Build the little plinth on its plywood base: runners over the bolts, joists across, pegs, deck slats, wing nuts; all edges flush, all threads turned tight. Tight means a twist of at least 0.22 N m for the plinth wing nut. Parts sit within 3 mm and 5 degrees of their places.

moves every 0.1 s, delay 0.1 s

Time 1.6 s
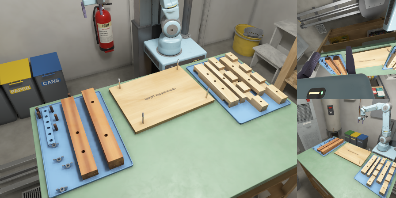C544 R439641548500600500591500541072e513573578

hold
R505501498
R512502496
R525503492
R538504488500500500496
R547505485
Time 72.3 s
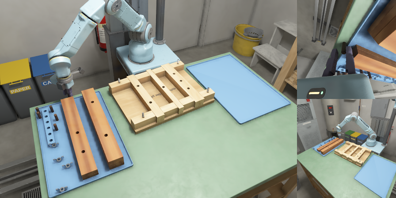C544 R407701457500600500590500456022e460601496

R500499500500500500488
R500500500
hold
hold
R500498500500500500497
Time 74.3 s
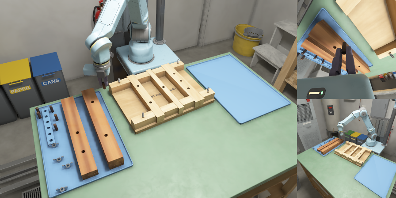C544 R456676447500600500600500499011e485584512

R552501490500486500500
R555500489500486500500
R553500490500487500500
R552500490500486499500
R552501490500486499500
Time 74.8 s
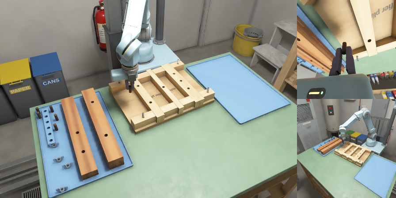C544 R482676442500600500598500522011e495584512

R545507491500489500500e520506493
R538513493500491500500
R522518496500494500500
R508517498
R501511499
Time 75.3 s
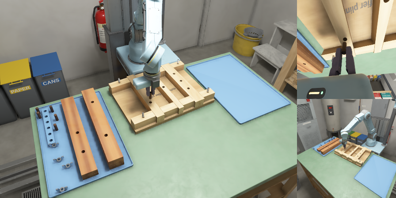C544 R504681438500600500591500541011e504587508

R500504500
hold
hold
R500501500499500500500
R499503500
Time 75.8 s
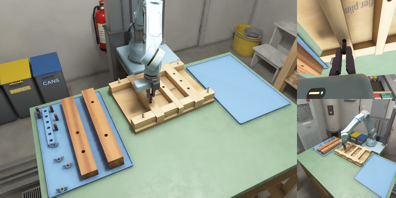C544 R505684438500600500591500541011e504588507

R500505500
R500506500
R500506500
R500506500
R500505500
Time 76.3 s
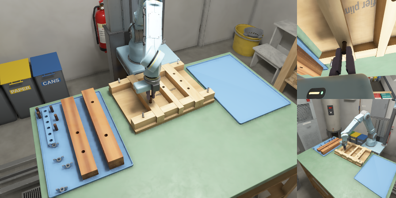C544 R505687438500600499591500541011e504589506

R500504500
hold
R500501500
hold
hold
R500504500
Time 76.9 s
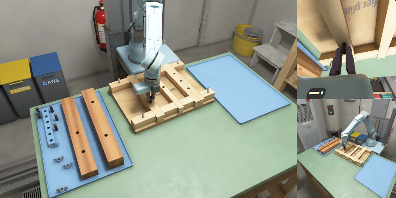C544 R505688438500600499591500541011e504589505

R500507500
R500509500
R500508500500500500510
hold
R500501500
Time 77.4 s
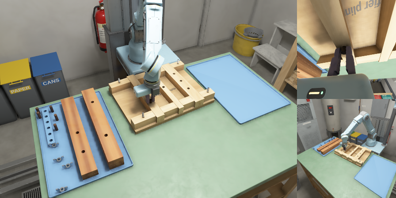C544 R505692438500600500591500541019e505590503

hold
hold
R501500500
R502499501
R502495501
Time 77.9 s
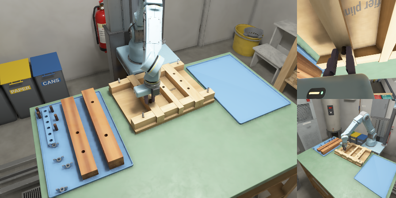C544 R505692438500600499591500541021e505591503

R501488500
R500479500
R500474500
R500478501
R500485500
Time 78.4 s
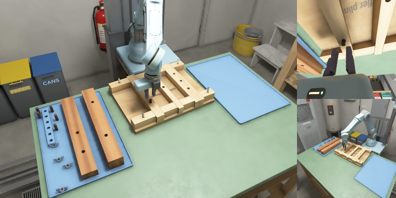C544 R505683438500600499591500541021e504588507

R500493500
R500498500
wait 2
B500497500
B500490500
B500478500
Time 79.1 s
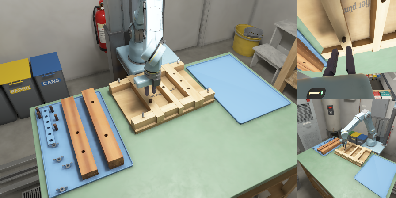C544 R505679438500600499591500541021e503586509

B500467500
B500457500
B501449500
B501443500
B500438500
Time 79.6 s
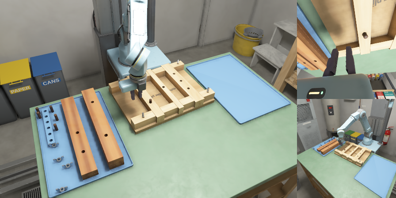C544 R488679430500600499591500541021e486586501

B500437500
B500437500
B500440500
B500444500
B500451500
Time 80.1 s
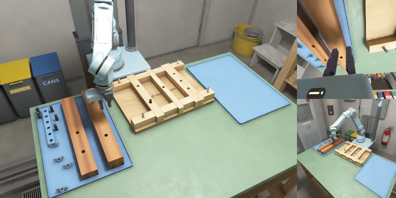C544 R457679416500600499591500541021e455586487

B500460500
B500470500
B500480500
B500490500
hold
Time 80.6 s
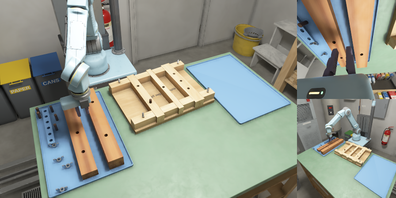C544 R438679408500600500591500541021e437586479

hold
hold
hold
R493500503
R485500507
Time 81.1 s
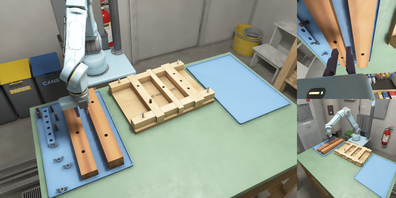C544 R438679408500600499591500541021e436586478

R472500512
R462500517500500500503
R456500520500500500503
R455500520
R457503519
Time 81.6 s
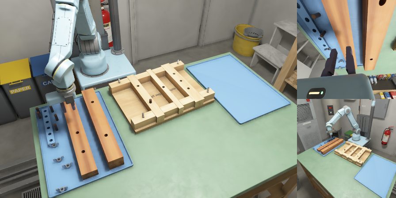C544 R421679415500600499591500541024e429583483

R458507519501500500500
R467517515
R479525510
R490524505
R496518502
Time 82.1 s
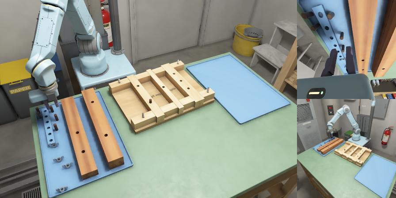C544 R402686424500600500591499541024e421583484

R499510500
hold
hold
hold
hold
R501505499500501501500
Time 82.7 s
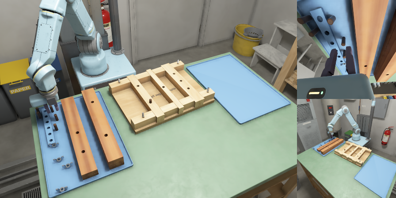C544 R401691424500600500591500541024e420584481

R501511499500502501500
R501517499500502500500
R500518499
R499515499500501500500
R497509499
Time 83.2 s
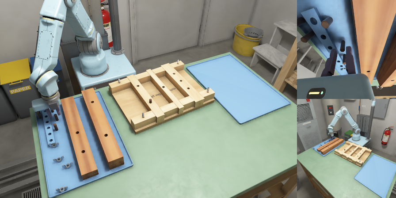C544 R402698424500600500592500539024e420587476

R497505499
hold
hold
R500499500500500500486
hold
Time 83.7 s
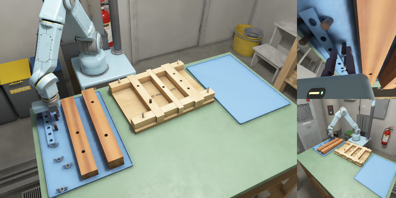C544 R401700423500600500592500538024e420588474

hold
hold
R500500500500500500497
hold
R501499500
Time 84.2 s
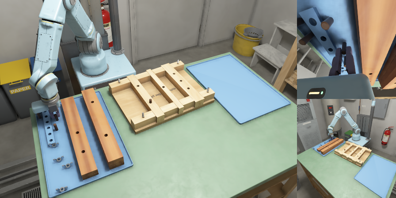C544 R401700423500600500592500538011e420588474

R501492500
R500482500
R500468501
R503458501
R513456504
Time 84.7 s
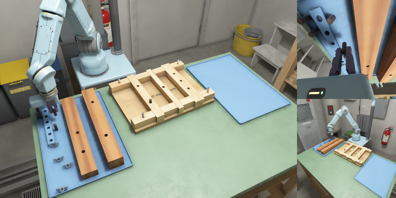C544 R401692423500600500593500538011e420585480

R526461507
R538477510
R546491512
R550498512
R552500513500499500500
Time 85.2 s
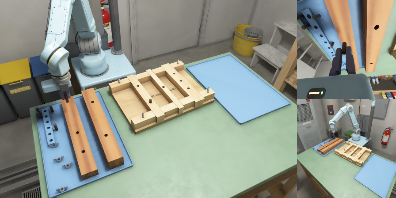C544 R420676428499600500593501538011e426578494

R551500513
R552500514
R551500513
R550500513
R550500513
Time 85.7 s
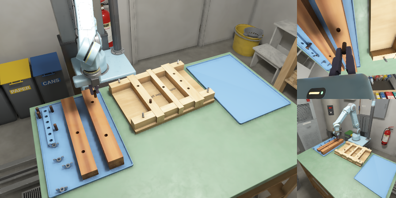C544 R448676435499600500592501539011e434576500

R551500514500499499500
R551501514
R552500513
R552500513
R551500513
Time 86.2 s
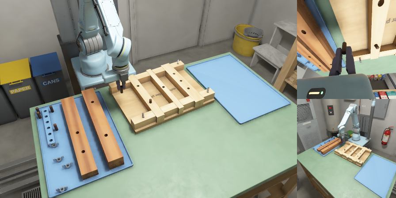C544 R476676443500600500592500539011e442577501

R550500513500499500500
R551500513
R552500513
R551500513
R550500513
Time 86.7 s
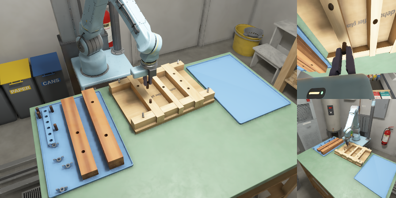C544 R504676450499600500592501540011e455581500

R551500514
R552500514
R550501513500499500500
R550501513e532518502
R549501512
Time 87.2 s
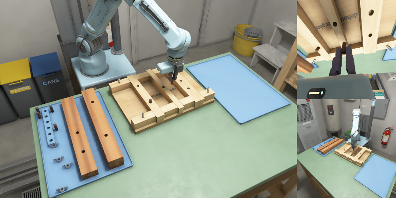C544 R532676457499600500591501541011e470588499

R543507511
R533515508
R520518505
R508517503
R501510500
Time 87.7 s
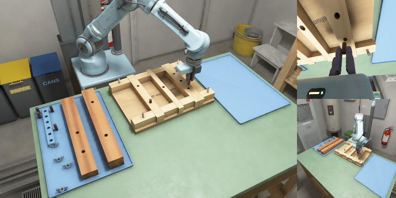C544 R550682461499600500591501541011e485599499

hold
R500500500
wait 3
R500501499
R500503499
R500506499
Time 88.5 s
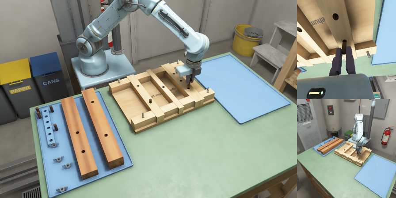C544 R550684462499600500591501541011e486599498

R500507500
R500506500
R500505500
R500505500
R500504500
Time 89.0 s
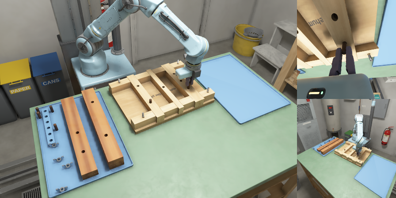C544 R550687461499600500591501541011e487600498

R500502500
hold
hold
R500504500
R500507500
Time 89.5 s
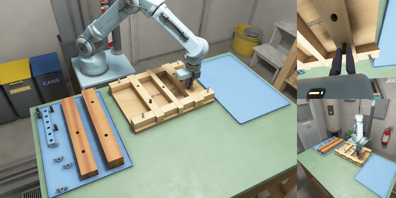C544 R550688461499600500591501541011e487601498

R500509500
R500508500500500500510
R500505500
hold
hold
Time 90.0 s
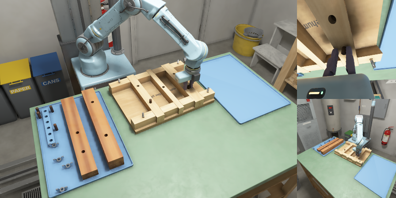C544 R550692461499600500591501541021e488602497

hold
R501500501
R502498501
R502491501
R500482500
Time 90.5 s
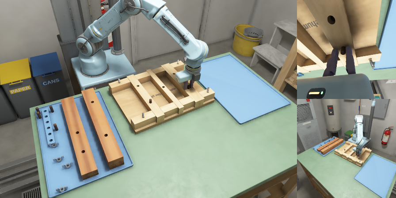C544 R551691462499600500591501541021e488602497

R493476497
R484475494
R471483490
R460494486
R453500482
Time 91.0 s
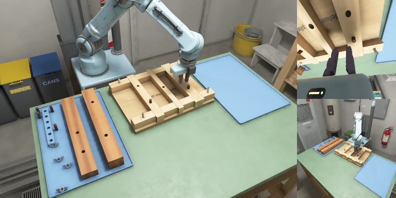C544 R544681459499600500591501541021e481596498

R449500481
R447500482
R448500482
R448500481500500500500
R449500481
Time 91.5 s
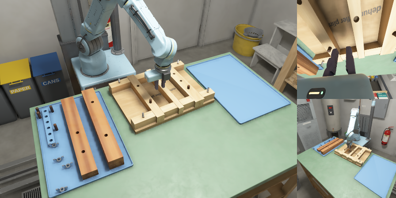C544 R514681448500600500591500541021e465587496

R448500481
R449499482
R449500482
R448500481
R449500482
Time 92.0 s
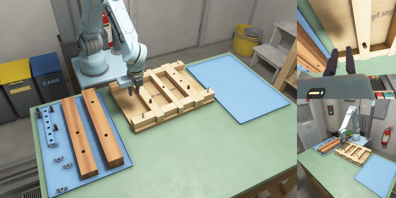C544 R485681438500600500591500541021e451582495

R449500482
R449500481
R449500481
R449500482
R449500482
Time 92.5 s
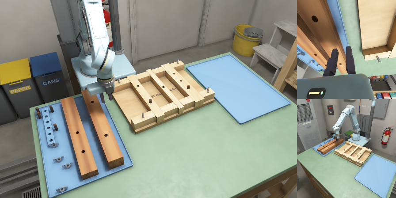C544 R457681428500600500591500541021e440580491

R449500481
R449500482
R448500481
R448500481
R449500482
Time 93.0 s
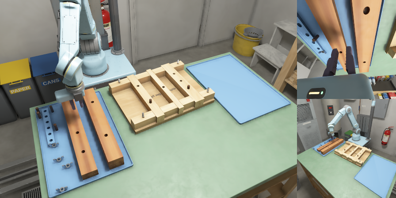C544 R428681418500600500591500541021e430582485

R451503482
R459512485
R468522489
R482523494
R493520497
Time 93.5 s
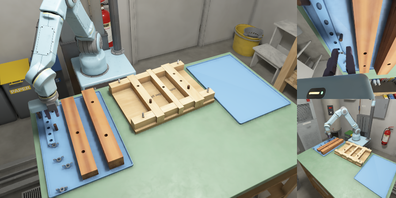C544 R407686411500600500591500541021e421587476

R500512499
R500504500
hold
hold
R500505500500498500500
R500511500
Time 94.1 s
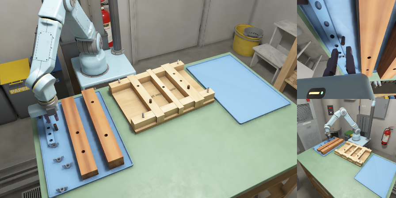C544 R405691410500600500591500541021e419589473

R500516500500498500500
R499518500
R498515499
R497510499
R498505499
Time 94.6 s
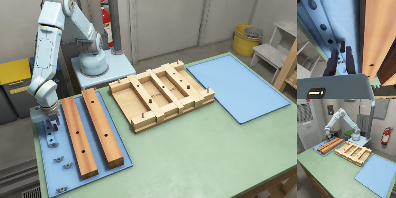C544 R405699410500600500590500544021e418593468

hold
hold
R500499500500500500489
hold
hold
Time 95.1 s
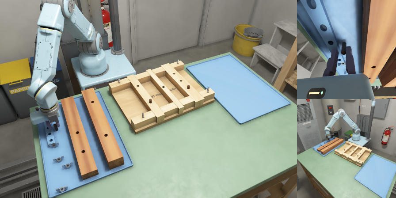C544 R404700409500600500590500544021e418593468

hold
R500500500500500500497
hold
R500499500
R500492500
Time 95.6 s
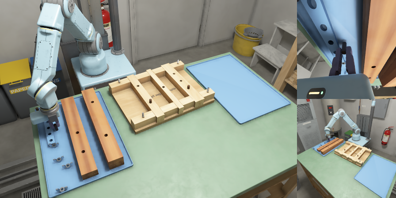C544 R404700409500600500590500544011e418593468

R500483500
R500469501
R502457501
R512455506
R524461511
